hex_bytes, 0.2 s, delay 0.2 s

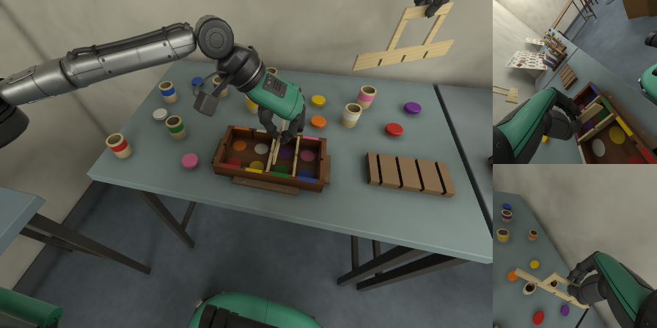R 310 166 448, -1 100 -1, -23 1 97, 0, tips 15 37 124, 25 52 126, 6 54 126, -10 42 56, -22 41 51. L 55 339 314, 7 99 14, -96 2 29, 0, tips 15 -38 124, 24 -54 125, 6 -54 125, -10 -42 56, -22 -42 51. Base. Camera 429, -4 81 58, 100 5 0

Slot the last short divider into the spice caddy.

800800800800800800FFF80080080080080080080080080080080080080080080082E90D8507F9813813FFF800800800800800800800800800800800800800800800800800800
